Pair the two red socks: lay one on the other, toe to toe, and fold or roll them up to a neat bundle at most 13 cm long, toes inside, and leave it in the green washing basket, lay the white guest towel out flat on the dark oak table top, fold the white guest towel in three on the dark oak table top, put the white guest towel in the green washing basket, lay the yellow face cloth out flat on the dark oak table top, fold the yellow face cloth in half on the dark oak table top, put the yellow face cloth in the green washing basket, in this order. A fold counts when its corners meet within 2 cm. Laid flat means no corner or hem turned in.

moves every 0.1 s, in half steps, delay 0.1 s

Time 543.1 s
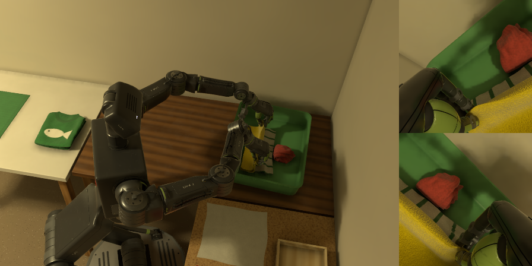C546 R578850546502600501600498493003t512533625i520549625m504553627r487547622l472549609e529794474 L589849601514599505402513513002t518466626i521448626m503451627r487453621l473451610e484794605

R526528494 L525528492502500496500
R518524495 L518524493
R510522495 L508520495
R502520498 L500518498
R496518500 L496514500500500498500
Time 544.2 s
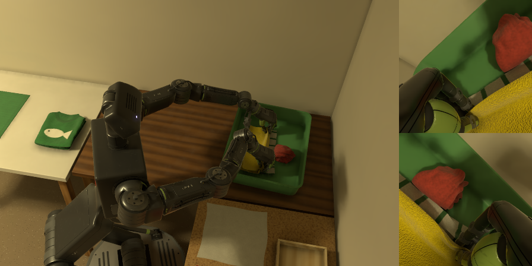C546 R584860546503600502600497493003t512534625i521550625m504553627r487547622l472549609e526800476 L594859600517598506402516513002t518466625i521448626m503450627r487453621l473451610e489800599

hold
Rt503508497i499499499m500500498r499507501l498506501 Lt498491497i500502499m501499499r500494502l498494501
Rt502493500i500515502m500513500r499518502l497517502 Lt497506499i500487501m501488499r499485502l497482502
Rt502481500i499523500m500526500r499527502l500529501 Lt497518499i500475499m500477499r499474501l499474501
Rt502478500i500525498m500522499r500525500 Lt498521499i500476499m501473500r500475499l501475499
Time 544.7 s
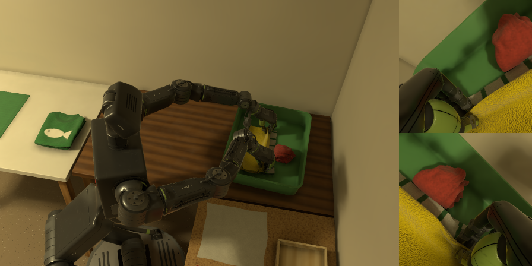C546 R584860546503600502600497493004t513535624i521553626m504555627r487550622l471552610e526800476 L594859600517598506402516513003t518466625i521447626m503448627r487450622l472448610e489800599

Rt501479500i500516498m500514498r501514498 L498498498500500500500t499520499i500483498m501482499r501484499l502485498
Rt501485499r501508498l502507498 Lt499515499r501491499l502493498
Rt500489499r501503499 Lt499510499m500498499l501497499
Lt499507499
Rt499497500 Lt500504500
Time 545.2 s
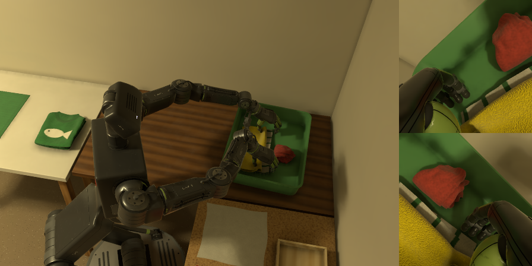C546 R584860546503600502600497492053t516511624i521579625m504579625r487579622l472580610e526800476 L594859600517598506402516513052t515488624i521421625m504421625r487421622l473420609e489801599

Rt499500500 Lt500502500
Rt499502501 Lt500500501
Rt499502501 Lt500499501
Rt499503501 Lt500498501
Rt499504500 Lt500498501
Rt499504500 Lt500498501
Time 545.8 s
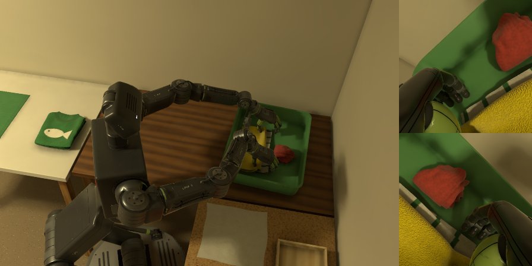C546 R584860546503600502600497492054t515511624i521580625m504580625r488580622l473582609e526800476 L594859600516598506402516513054t515489624i521420625m504421625r487420622l473418609e489800599

Rt499504500 Lt500497500
Lt500497500
Rt499503500 L500498496t500497500
R500498496 Lt500497500
R502498496 L502498496
R504498496 L504496496
R504498498 L504496496
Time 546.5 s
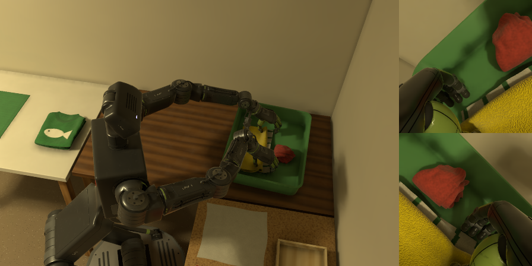C546 R584860546503600502600497492050t515515624i521580625m504580625r488580622l473582609e526800476 L595859600516599506402515513050t515486624i521420625m504421625r487420622l473418609e489800598

R504498498 L504496496
R504498498 L504496496
R504498498 L504496496
R504498498 L504496496t501499500
R504496498 L502496496
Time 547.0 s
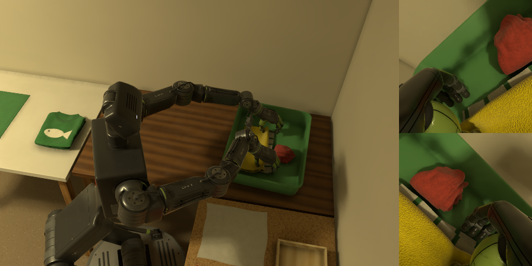C546 R586860545503600502600497492050t515515624i521580625m504580625r488580622l473582609e525800478 L596859599516599506402516513050t515485624i521420625m504421625r487420622l473418609e491801597

R504496496 L502496496
R504498496t500500501 L504494496
R504498496 L504494496
R502498496t501500500 L502494496
R502498496 L502496496
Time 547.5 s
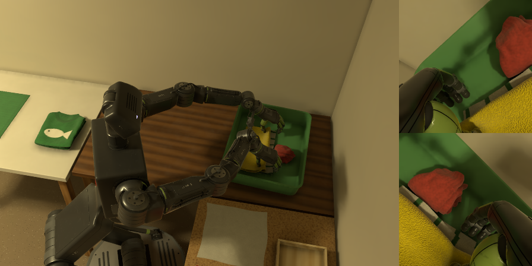C546 R588860546503600502600497493050t514514625i521580625m504580625r488580622l473582609e525800479 L598858599516598505402516513049t516485624i521420625m504421625r487420622l473418609e493801595

R502498498 Lt499500500
R500496498 L498496498
R498484498 L498484498
R496470496 L496468498t500501500
R490460497500500500500 L490458499500500504500
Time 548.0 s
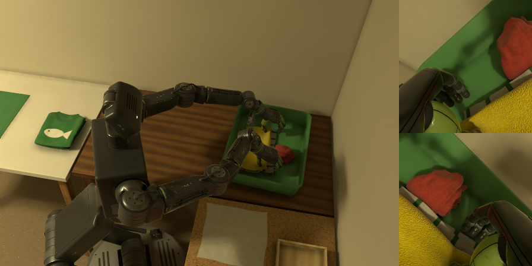C546 R588859546503600502600497492050t515514624i521580625m504580625r488580622l473582609e525800479 L599857599517598505402516513049t515485624i521420625m504421625r487420622l473418609e493800594

R484458499 L484458499497500508500
R476454500498500502500 L478454503495500512500
R470456502498500504500 L472454502495500516500
R468456502498500504500e504472498 L470452504495500518500
R470458502 L470456504495500518500e504468500
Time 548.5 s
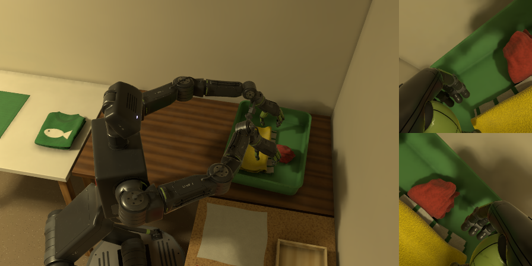C546 R585849546502600501600498493050t515515624i521580625m504580625r488580622l473582609e527795476 L595847600510599503401509513050t515486624i521420625m504421625r487420622l473418609e492794597

R480470501498500502500 L480470501
L492486497498500504500
L496498498
L498498498500500500500
hold
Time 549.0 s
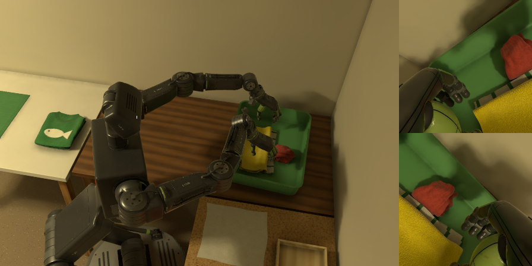C546 R580843547500600500600500493050t515515624i521580625m504580625r488580622l473582609e528790476 L590840601500600500401500513050t515486624i521420625m504421625r487420622l473418609e491789598

hold
hold
R498496496 L498496496
R500496496 L498496494
R500496496
hold
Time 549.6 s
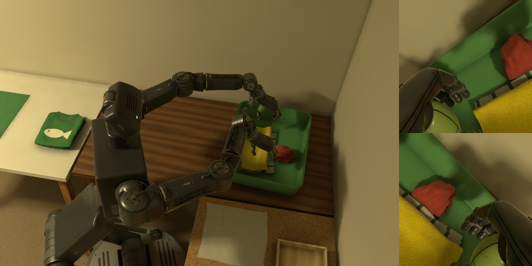C546 R580843547500600500600500493050t515515624i521580625m504580625r488580622l473582609e528790476 L590840601500600500401500513050t515486624i521420625m504421625r487420622l473418609e491789598

hold
R476494496 L480496503
R456490495 L459498507
R448488495 L449498511
R452490495 L453498509
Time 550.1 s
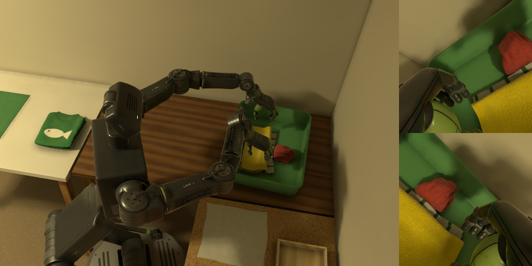C546 R574841547500600500600500493050t515515624i521580625m504580625r488580622l473582609e529790474 L585840602500600500401500513050t515486624i521420625m504421625r487420622l473418609e487789603

R470494496 L472498504
hold
hold
hold
hold
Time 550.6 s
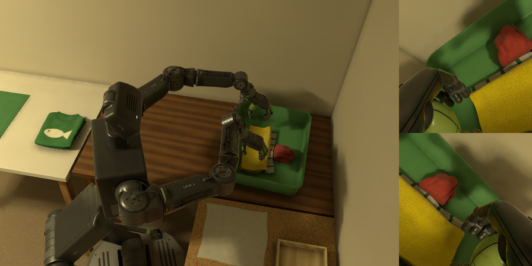C546 R570841547500600500600500493050t515515624i521580625m504580625r488580622l473582609e530790472 L581841603500600500401500513050t515486624i521420625m504421625r487420622l473418609e481789608

hold
R496496500
hold
hold
R498498498 L498498496
hold
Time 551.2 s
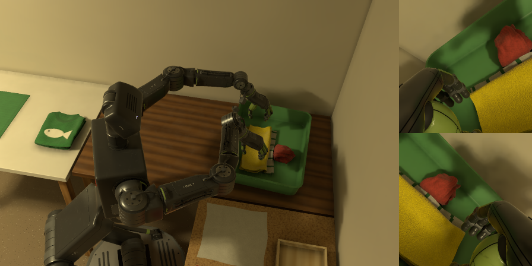C546 R569841547500600500600500493050t515515624i521580625m504580625r488580622l473582609e529790472 L580841603500600500401500513050t515486624i521420625m504421625r487420622l473418609e481789608

hold
R506502496t500512500i500488500m500488500r500488500l500488500 L504500496t500488500i500512500m500511500r500512500l500511500
R512506497502502500500l500487500 L510504495500502500500
R516508495500504500500t500512500i500488500m500488500r500488500l500488500 L515506491t500488500i500512500m500512500r500512500l500511500
R514508497t500508500m500493500 L515506491t500490500i500510500m500510500l500510500
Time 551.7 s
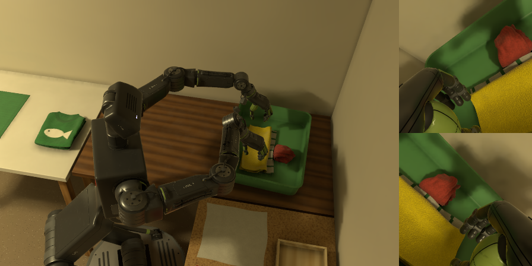C546 R571842547500600500600500492033t515523625i521571626m504571625r488571622l473572609e529791473 L582841603500600500401500513034t515478625i521429625m504429625r487429622l473427609e483790607

R514508497500502500500t500503499m500499500r500494500l500495500 L514506493500502500500t500498499i500502500m500501500r500505500l500505500
R514508497t500503500i500495500m500496500r500495500l500496500 L512506493t500498500i500504500m500504500r500505500l500504500
R514508495500502498500t500501500i500498500m500499500 L512506493502502500500i500501500m500501500l500502500
R514508495500504498500t500505499i500497499m500498500l500498500 L515506491t500494499i500504499m500503499
R514508497t500501500i500498500 L515504491500502498500t500499500i500501500m500501500
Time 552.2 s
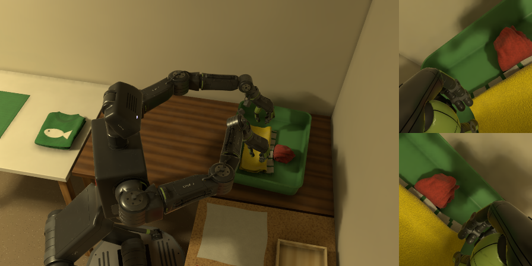C546 R575844546500600500599500490018t515530624i521563626m504564625r488562622l473564609e528792474 L586844601500600500401500515019t515471624i521437625m504437625r487438622l472436609e487791602

R516508497500502500500t500505498i500496499m500498499 L513504491500502498500t500496499i500503500m500502500
R514508497500502500500t499500500i499500500m500499500 L512504493500502500500t500500501i500500501
R514508497502504500500t500505499i500499499m500498499 L514506493500502500500t500497500i500501500m500501500
R514508495t500498500i500501500m500501500 L512506493t500501500
R512510495t501503500i500498500m500499500 L508508493t500501500
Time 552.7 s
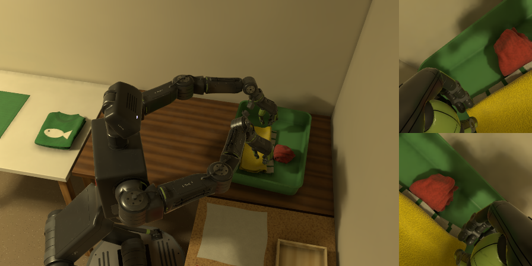C546 R579847546500600500599500487012t515534623i521561625m504562625r488561622l472563609e527794477 L591846600500600500401500517013t515467624i521439626m504439625r487438622l472437609e492793597

R506514496t501506499i500496500m500499500 L504510494500502500500t500501500
R502518498500502498500t501508498i500495499m500498500 L502512496i500499500
R500520498t499496501i500502500m500501500 L498514496
R496520498500500500500t499493502i500504501m500500501 L494514498
R494516498 L490514499
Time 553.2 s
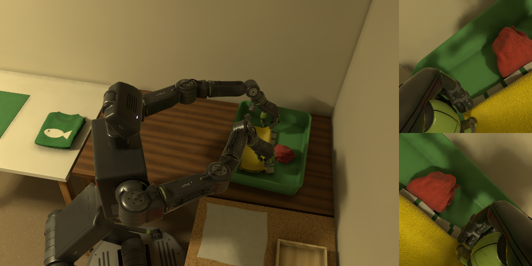C546 R582852546500600500599500486004t516540622i521557624m504561625r488561622l472563609e526796478 L592850599500600499402500518013t515468624i521439625m504439625r487438622l472437609e495795593

R494514498 L490512499
R494510498 L490512499
R494508498 L488512499
R492506497 L486510497
R492506499 L486508497
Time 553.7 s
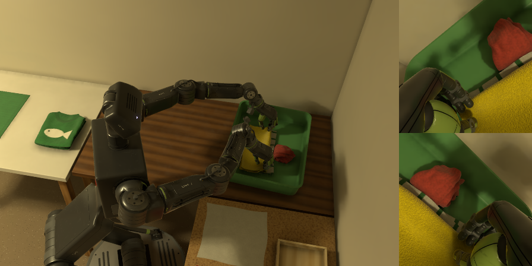C546 R581857546500600500599500486013t515533624i521561625m504561626r488561622l472563609e525799479 L591854600500600500402500518013t515467624i521439625m504439625r487438622l472437609e493797595

R492502497 L488504499
R492500497e500496502 L488500499
R494498498 Le496496504
L494496500
hold
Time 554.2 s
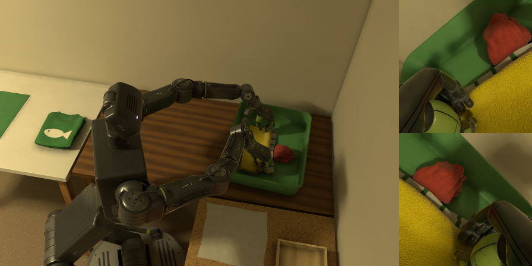C546 R579858546500600500599500486013t515533624i521561625m504561626r488561622l472563609e525799478 L588856600500600500402500518013t515467624i521439625m504439625r487438622l472437609e490798598

hold
hold
hold
R498498496
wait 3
R492480497 L492480497
R484464499500500502500 L484464501502500500500
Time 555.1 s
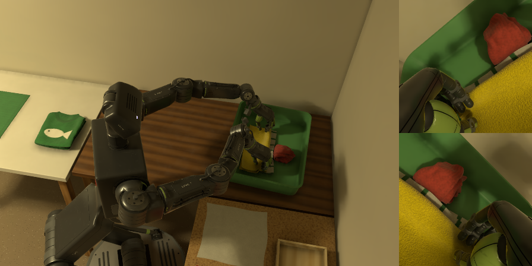C546 R579858546500600500599500486013t515533624i521561625m504561626r488561622l472563609e525798478 L588856600500600500402500518013t515467624i521439625m504439625r487438622l472437609e490798598

R472468498502502506500 L474468506502500504500
R460484499501502510500 L467482508501500510500
R456494499501502512500 L463494510503500514500
R456496499503502514500 L463498510503500514500
R454500499503502514500 L461500512503500514500
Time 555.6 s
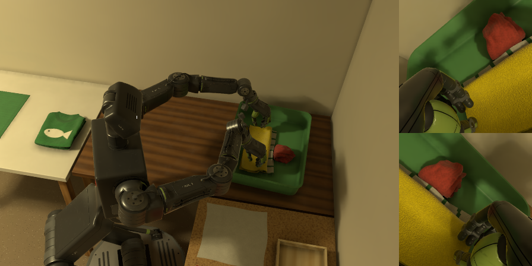C546 R571852547494600501599506485013t515533624i521561625m504561626r488561622l472563609e527796476 L581851602493600501402493518013t515467624i521439625m504439625r487438622l472437609e486794603

R452500499501502514500 L461500510501500514500
R452500499501502514500 L459500509501500514500
R456498499503502512500e502498498 L461500510503500512500e491490511
R472498498501502508500e500498500 L476500506503500508500e496490504
hold
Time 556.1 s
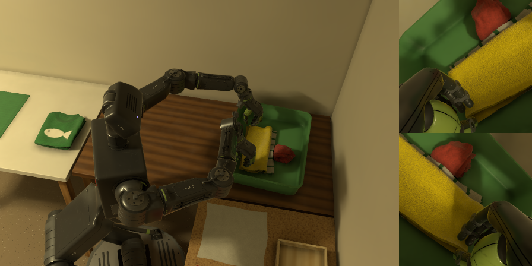C546 R560853548482598503597518483013t515533624i521561625m504561626r488561622l472563609e528797474 L572852605482598503403482518013t515467624i521439625m504439625r487438622l472437609e482792607

hold
hold
hold
hold
R502510498502502506500 L502510496500502504500
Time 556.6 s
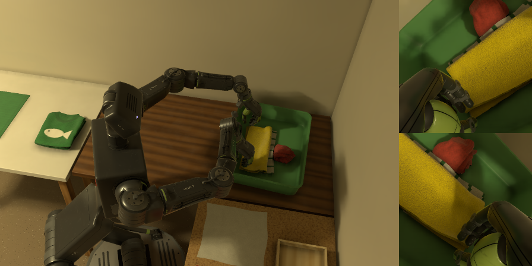C546 R558853548480598504596521482013t515533624i521561625m504561626r488561622l472563609e528797474 L570852606479598504404479517013t515467624i521439625m504439625r487438622l472437609e482791607

R506522496503502510500 L506522496501502510500
R508526497501502510500 L506526494501502510500
R506522496502502506500 L502520496502502506500
R500518498 L498514498
R498512498500500500500 L498510498
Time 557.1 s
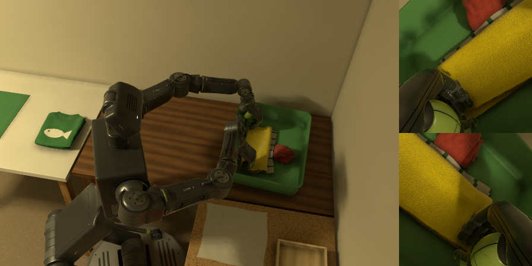C546 R559859548473596506594528481013t515533624i521561625m504561626r488561622l472563609e527800475 L571858606473596505406473519013t515467624i521439625m504439625r487438622l472437609e487794602

R498506498 L498504498
hold
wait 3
L496498498
L494498498
L492498499m500500501
